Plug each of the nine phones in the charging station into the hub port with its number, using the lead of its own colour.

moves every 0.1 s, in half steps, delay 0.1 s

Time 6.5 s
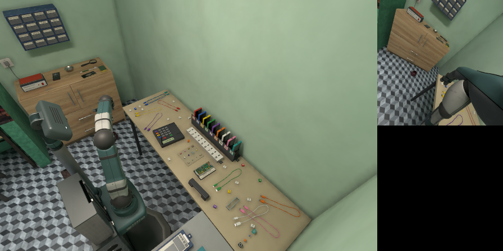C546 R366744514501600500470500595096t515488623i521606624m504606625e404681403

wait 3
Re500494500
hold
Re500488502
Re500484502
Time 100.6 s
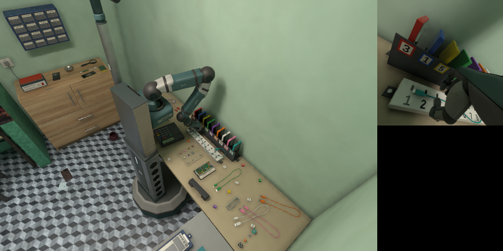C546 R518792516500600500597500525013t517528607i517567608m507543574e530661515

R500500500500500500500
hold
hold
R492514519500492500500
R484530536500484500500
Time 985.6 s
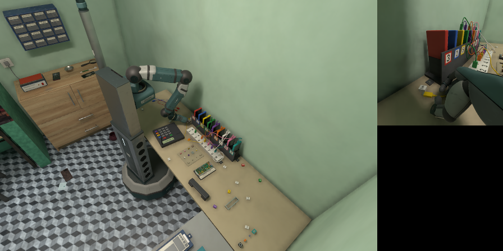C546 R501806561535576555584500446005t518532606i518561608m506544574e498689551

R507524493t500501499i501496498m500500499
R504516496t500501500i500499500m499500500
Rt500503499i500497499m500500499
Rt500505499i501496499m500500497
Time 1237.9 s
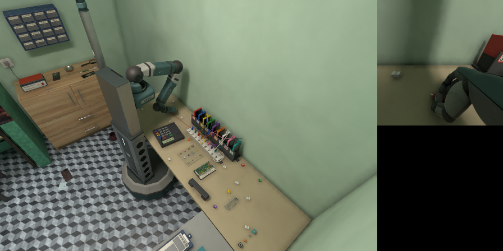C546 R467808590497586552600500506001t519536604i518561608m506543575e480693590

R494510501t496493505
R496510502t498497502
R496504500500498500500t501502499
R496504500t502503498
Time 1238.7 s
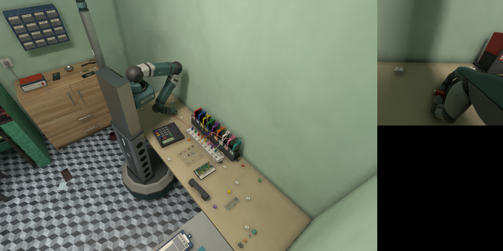C546 R465810591496586551600500508004t518533606i518561608m506543574e479695591

hold
hold
R500502500520514500500t500504500i500495500
R500502498538526502500
R498502498530520501500i500495500
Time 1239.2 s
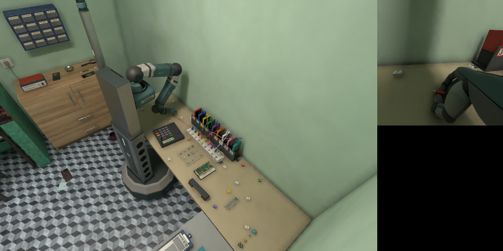C546 R465810591500580560600499501001t518536606i518559608m506543574e479698591

R500500500510506499500i500502500
R498492504490492499500t500499499i501497498
R499484508474480499500t500504497i501492496m500500497
R499482510467472493500t501505496i502491495
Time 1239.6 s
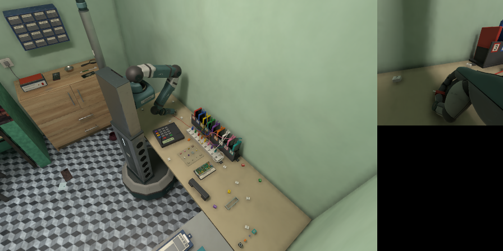C546 R465809591501579562600499500000t518537606i519558608m506543574e478701590

R497488508465466490500t500503498i501496498m500500497
R497492508465462488500i501495498m500500497
R499492508465462488500m500500497
R499492508465460490500m500500497
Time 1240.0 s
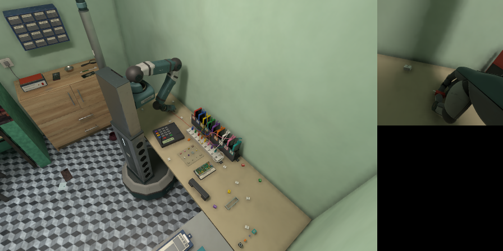C546 R464807592494592538596495527000t518536605i519556607m507543570e478689594

R499492510467458489500
R497492510469458489500t500505498m500500497
R497494508470456487500
R499496508474456483500
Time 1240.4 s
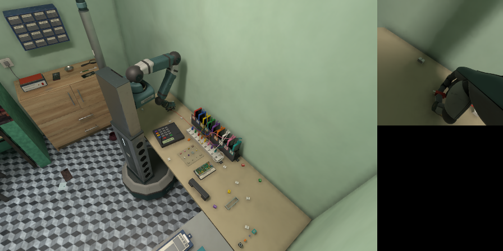C546 R464805593495599512583498556000t518536606i519555607m507543567e476678597

R499498508480454478500m500500497
R499498508481454474500
R497498508483454474500
R497498506483456474500m500501499
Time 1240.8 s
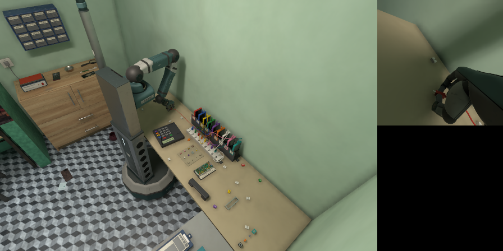C546 R464805594511599496558497581000t518536606i519555608m507543564e474675600

R497500506483458476500
R497500506486464479500
R498498504490474483500
R500498502495486490500
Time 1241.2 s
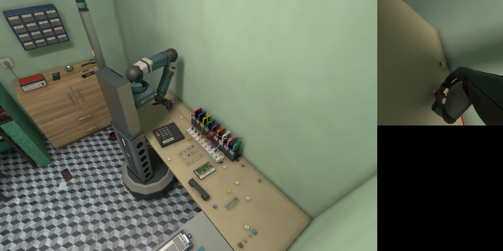C546 R465805595532594490530500595000t518536606i519555608m507544563e470676603

hold
hold
hold
R509502487505518510500
R517502474508538519500
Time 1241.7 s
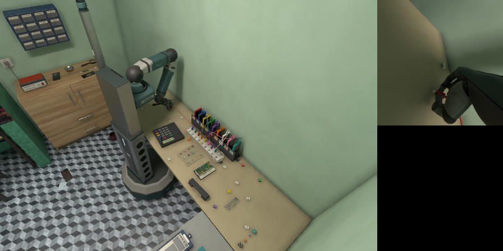C546 R465805595532594490530500595000t518536606i519555608m507544563e471676602

R517502474515546525500
R512504483521548524500
R507504487523550524500
R505504491525548524500
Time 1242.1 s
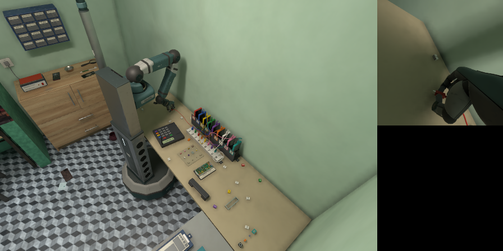C546 R467805591514599493557497582000t518536606i519555608m507544563e476676597

R503504492524548522500
R503504492524546522500
R503506492524546520500
R503506494528544517500
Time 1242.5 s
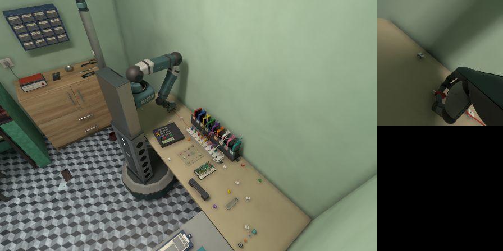C546 R467806590498599510583496555000t518536606i519555608m507544563e479678594

R502510496533538507500
R500514496538530494500i501495497m500501500
R500514496535522490500t501506497i501494496
R500510498527514491500t501505498i501495497
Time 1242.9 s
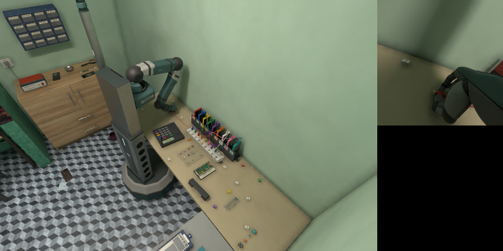C546 R467808590499594535596491528000t518536606i519555608m507545563e480689591

R500506500515508494500
Rt500505498
hold
hold
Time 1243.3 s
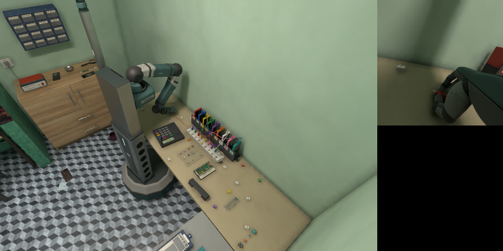C546 R467809590505588547597484519000t518536606i519555607m507545563e479698590

Rt500502499i500498499
Rt501500500i500499500
Rt500498500i500502500
Rt500496500i500504500
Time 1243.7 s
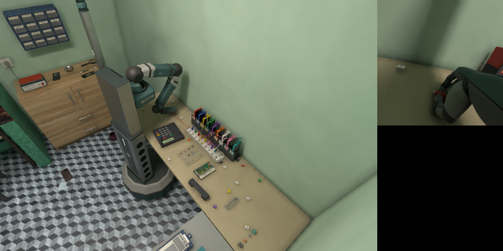C546 R467809590505588547597484519000t518536606i519556608m507545563e479698590

Rt499490500i499512499m500499503
Rt499490501i498512500m500499507
Rt499494500i498508500m500498507
Rt499497501m500499507
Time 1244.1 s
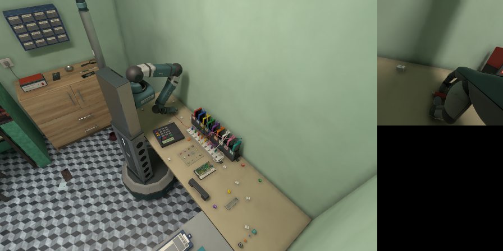C546 R468809590505588547597484519014t518527606i518567607m507544568e479697590

Rm500500505
Rt499498501
R500500498498500502500
R498498496499504508500
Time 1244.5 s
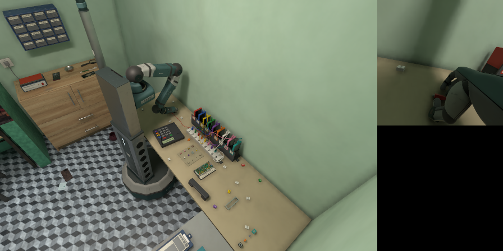C546 R467809590505588546597484519015t518526606i517568607m507544573e479697590

R498496496497506512500
R500494496497506514500
R498492496497506514500t500501500
R498492496497506512500
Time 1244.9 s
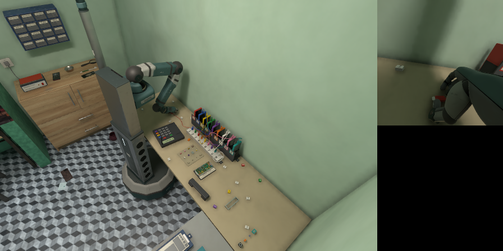C546 R467808589500589545598493516016t517525607i517568607m507544574e480693590

R500494498497504510500
R500498498
hold
hold
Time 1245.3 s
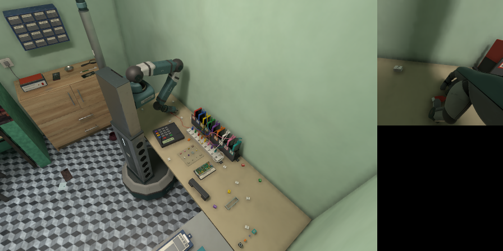C546 R466807589494590543599500513016t517525607i517568607m507544574e481689590

R500500498490488497500t500502500i500499500
R500500496477478494500t500505498i500496498
R501500494475474493500t500503499i500497500
R501502494477474494500t501505498i501495498m500500499
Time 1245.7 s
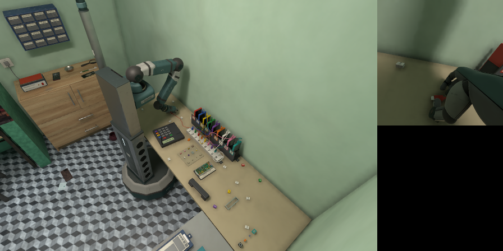C546 R466808588493593535598499521013t517527606i517567607m507544574e482686590

R500510496484484498500t500500501i500500501m500500501
R500514498494492499500t500503499i500496499m500500499
R500510500t500497501i500501501m500500501
R500504500t500498501i500501501
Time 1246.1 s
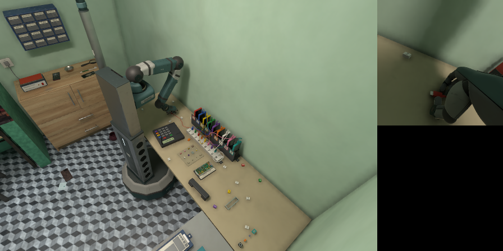C546 R466810587492597523594500534007t517531605i518563607m507544573e482685590

Rt500498501
hold
R500500500t500504500i500496500
Rt501505498i501495498m500500499
